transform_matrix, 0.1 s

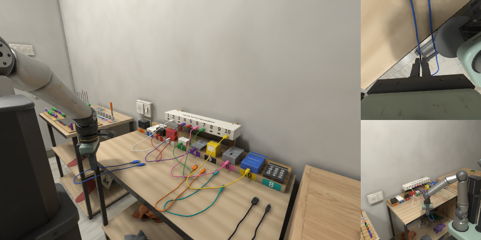R 262 -244 16, 0 0 -100, -83 56 0, 5. Base. Camera -393 -30 423, 62 -72 -31, -76 -65 2
matrix: -0.558 -0.830 -0.001 0.262 -0.830 0.558 -0.001 -0.244 0.002 0.000 -1.000 0.016; gripper: 0.005
base: 0.000 0.000 0.000

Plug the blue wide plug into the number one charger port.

matrix: -0.558 -0.830 -0.002 0.262 -0.830 0.558 -0.002 -0.244 0.003 0.001 -1.000 0.016; gripper: 0.018
